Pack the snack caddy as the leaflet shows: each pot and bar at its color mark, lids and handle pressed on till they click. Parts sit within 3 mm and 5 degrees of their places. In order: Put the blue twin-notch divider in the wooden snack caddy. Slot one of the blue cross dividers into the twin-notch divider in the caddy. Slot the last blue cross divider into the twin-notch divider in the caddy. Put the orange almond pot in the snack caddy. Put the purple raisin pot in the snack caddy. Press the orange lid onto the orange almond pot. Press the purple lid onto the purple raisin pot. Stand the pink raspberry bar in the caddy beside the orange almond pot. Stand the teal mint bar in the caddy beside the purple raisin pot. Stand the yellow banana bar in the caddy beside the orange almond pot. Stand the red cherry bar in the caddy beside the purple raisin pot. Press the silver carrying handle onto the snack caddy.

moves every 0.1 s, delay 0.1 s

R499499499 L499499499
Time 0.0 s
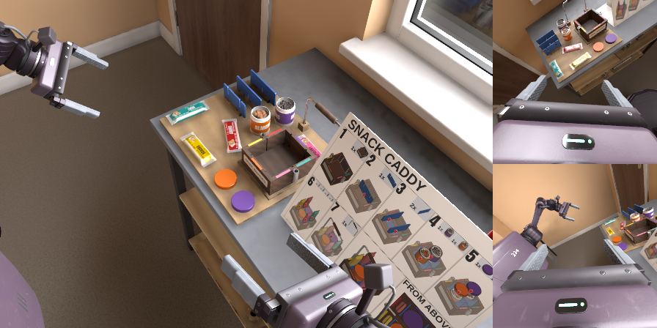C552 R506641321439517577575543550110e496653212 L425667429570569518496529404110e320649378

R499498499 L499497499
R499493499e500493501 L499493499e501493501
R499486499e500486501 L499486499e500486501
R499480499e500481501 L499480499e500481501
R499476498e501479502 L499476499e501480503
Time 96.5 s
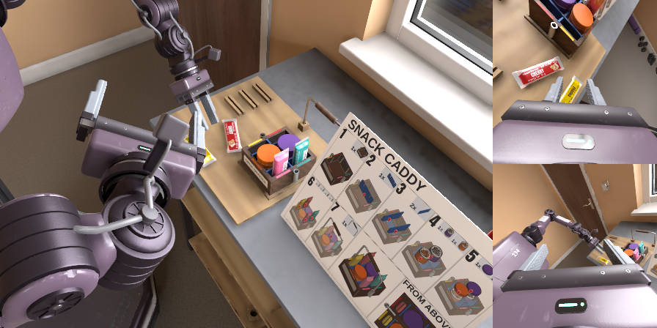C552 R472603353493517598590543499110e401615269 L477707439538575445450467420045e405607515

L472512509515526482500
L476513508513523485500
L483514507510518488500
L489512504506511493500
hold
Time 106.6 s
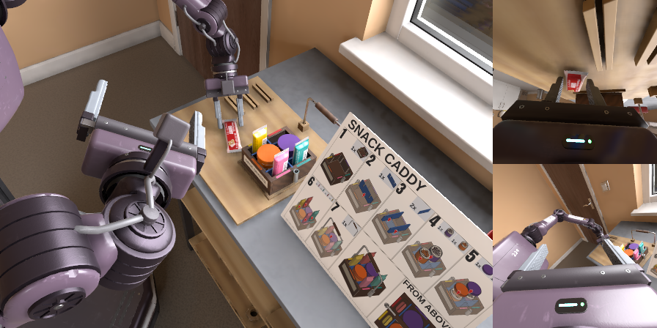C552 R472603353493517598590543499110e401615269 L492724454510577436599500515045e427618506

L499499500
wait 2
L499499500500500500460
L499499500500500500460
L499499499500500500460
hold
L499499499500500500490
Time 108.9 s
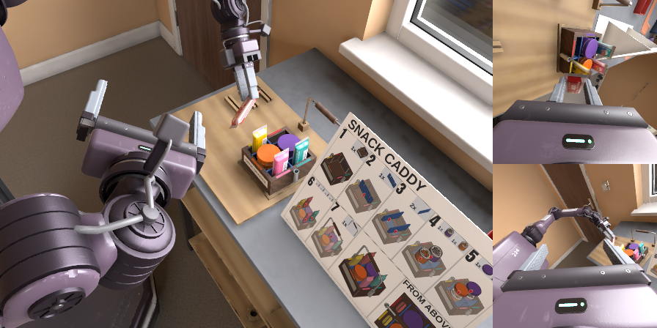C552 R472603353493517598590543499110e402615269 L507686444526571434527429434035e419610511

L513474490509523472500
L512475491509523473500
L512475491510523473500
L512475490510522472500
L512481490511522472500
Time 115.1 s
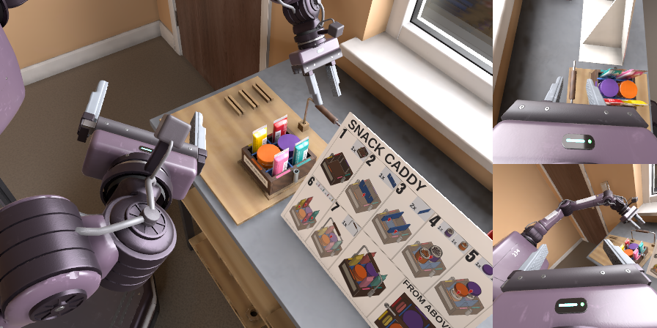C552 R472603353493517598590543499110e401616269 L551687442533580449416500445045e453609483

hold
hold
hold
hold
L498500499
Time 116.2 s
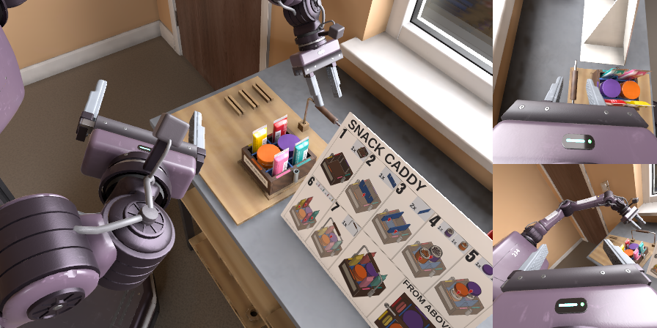C552 R472603353493517598590543499110e401616269 L552690441533580449416500445045e454611481

L500528498
L498522499
L498511500
hold
hold
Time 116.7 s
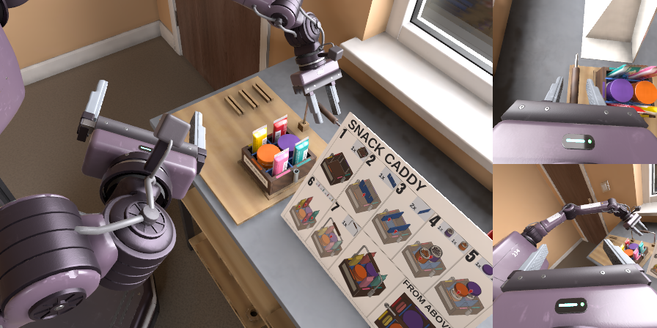C552 R472603353493517598590543499110e401616269 L552701440533579449416500445045e455616478

hold
hold
L498499500501500500460
L498499500501500500460
L498499499500500500460
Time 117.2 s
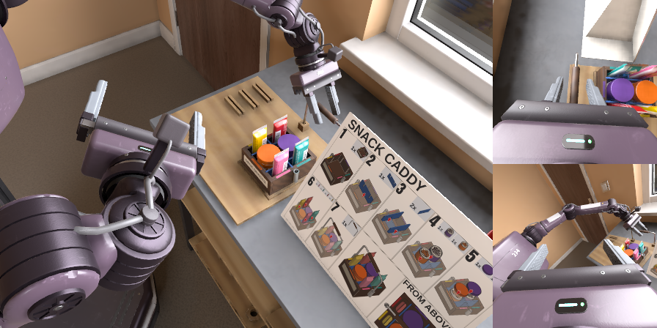C552 R472603353493517598590543499110e401616269 L552701440533580450416500445035e455616478

L498499499500500500460
L499499500500500500472
hold
L498498500
L498494500
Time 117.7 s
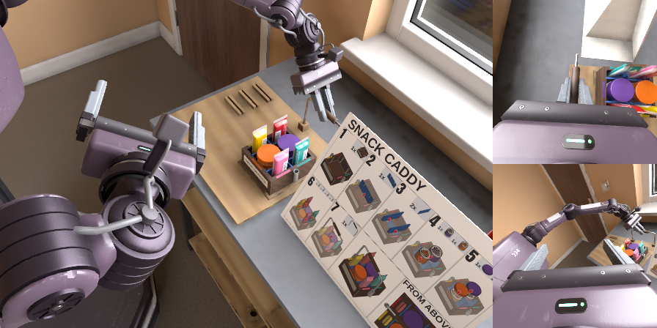C552 R472603353493517598590543499110e401616269 L552701440533580450416500445014e455616477

L499489500
L499484499
L497479498
L488471493
L478464486
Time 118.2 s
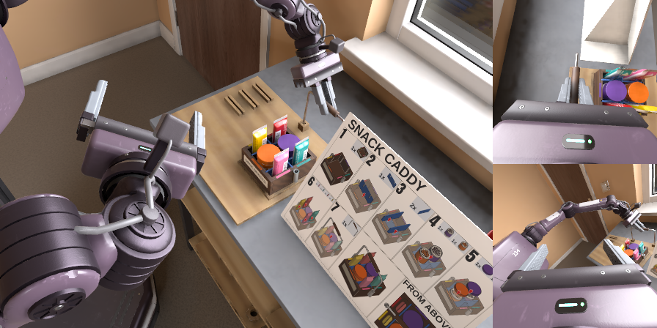C552 R472603353493517598590543499110e401616269 L551691438533580450416500445014e453611482

L468465478500500499500
L461472473501500499500
L456485470501500499500
L456498469
L464507475500500499500
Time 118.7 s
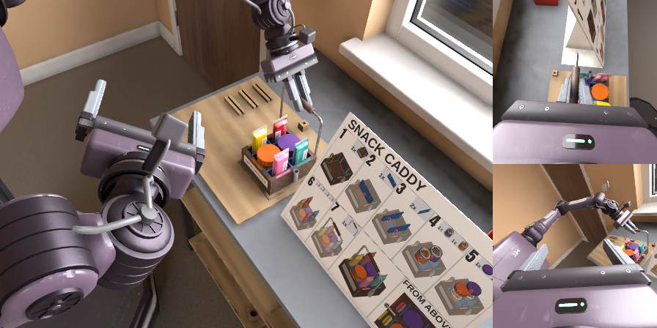C552 R472603353493517598590543499110e401616269 L530680424535580451417503444014e442606496

L475510482
L486506490
L495501497
hold
hold
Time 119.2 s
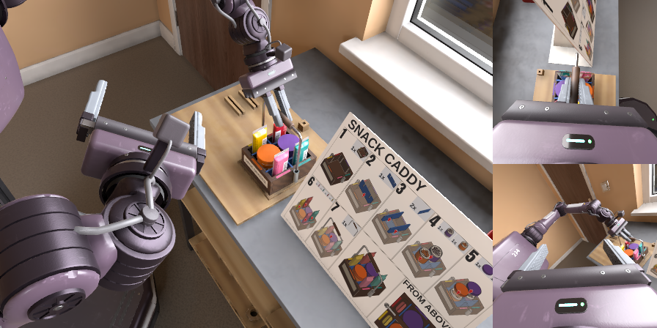C552 R472603353493517598590543499110e401616269 L523683419536580451417503444014e440608498

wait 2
L499500500
L499501500
L499504500
L499507500
L498506500
L498504500
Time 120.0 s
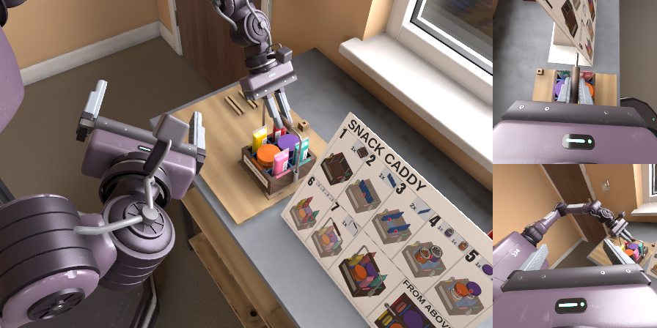C552 R472603353493517598590543499110e401616269 L524686419536580451417503444014e440609497

hold
hold
hold
L499505499
L499511499
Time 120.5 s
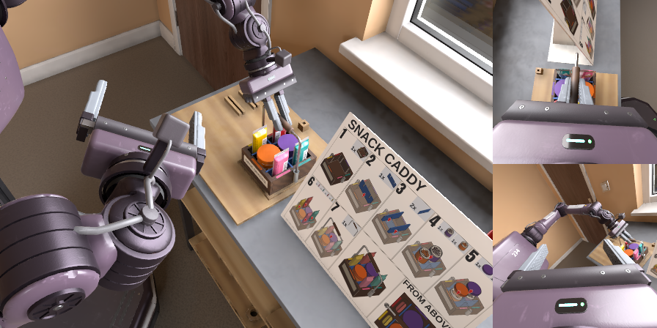C552 R472603353493517598590543499110e401616269 L523687420536580451417503444014e441609497

L499514500
L499513500e506502495
L499511499
L499508499
L498508499
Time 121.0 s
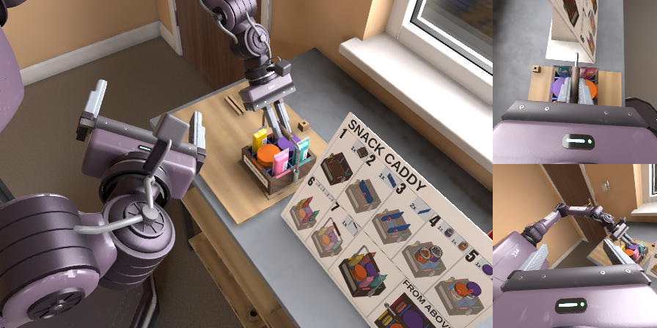C552 R471603353493517598590543499110e402615269 L524693420536580451417503444014e442610496

hold
L498504499
L498500499
L498499499
L498498499
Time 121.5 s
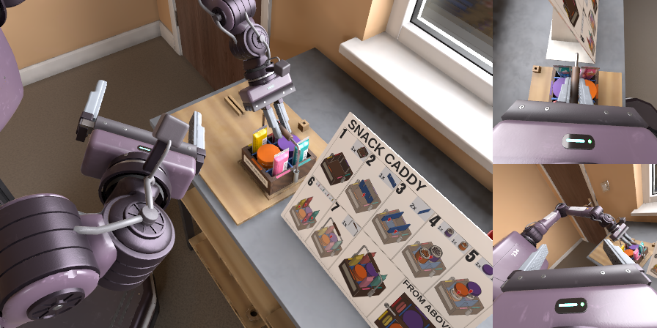C552 R472603353493517598590543499110e402616269 L524693420536579451417504444014e442610496

hold
L498499499
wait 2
L498499499501501501526
hold
L498499499500500500500
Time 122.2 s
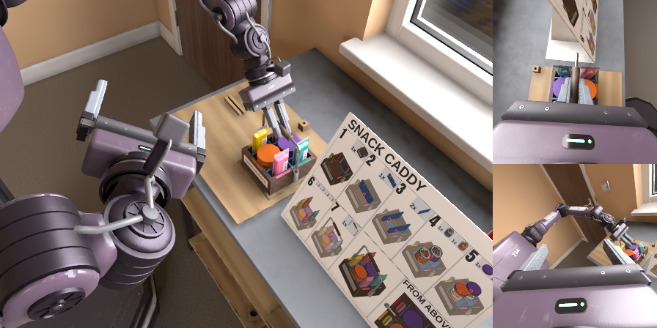C552 R472603353493517598590543499110e401616269 L524693420535580451417504445014e442610496

hold
L499499500
hold
L500490500
L499474500
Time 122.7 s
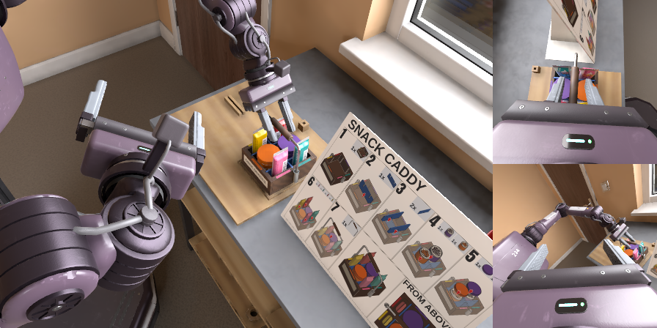C552 R472603353493517598590543499110e401616269 L524692419536580451417503445040e442610496

L495459501
L487452502
L476454503
L463462505
L460472505
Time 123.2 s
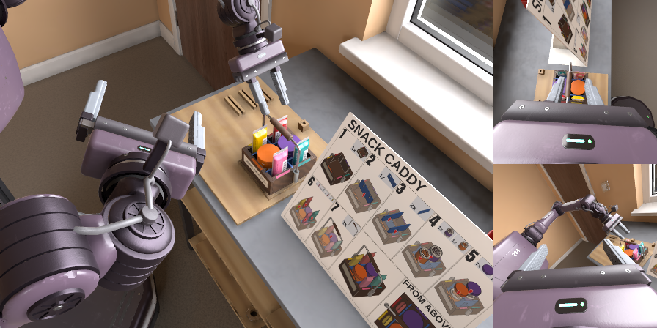C552 R472603353493517598590543499110e401616269 L511668421536580451417504445040e432605504

L466480504
L478487502
L490495501
hold
hold
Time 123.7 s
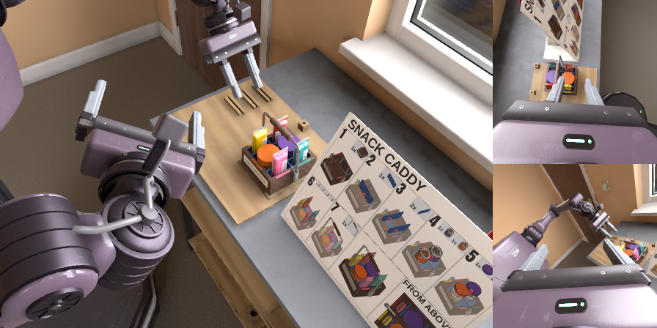C552 R472603353493517598590543499110e402615269 L504663422536580451417504445040e425605508

hold
hold
hold
hold
hold
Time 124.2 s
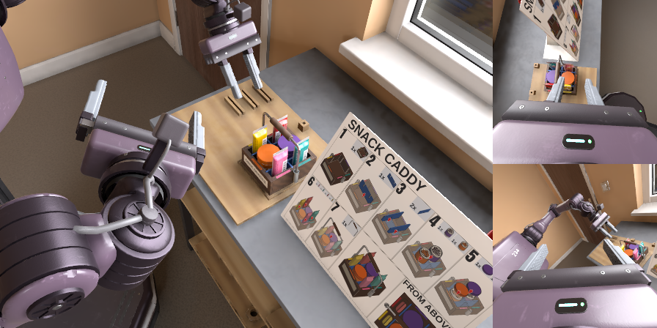C552 R472603353493517598590543499110e401616269 L504663422536580451417503445040e425605508

hold
hold
hold
hold
hold
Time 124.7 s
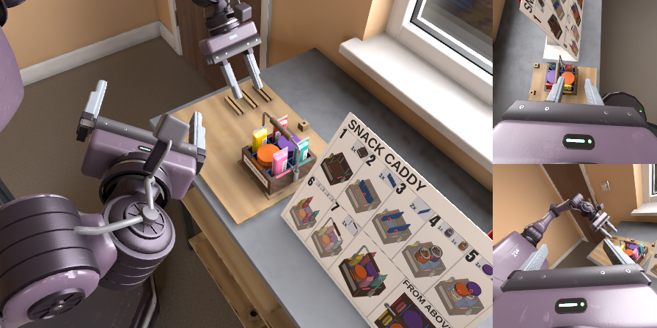C552 R472603353493517598590543499110e401616269 L504663422536580451417503445040e425605508

done
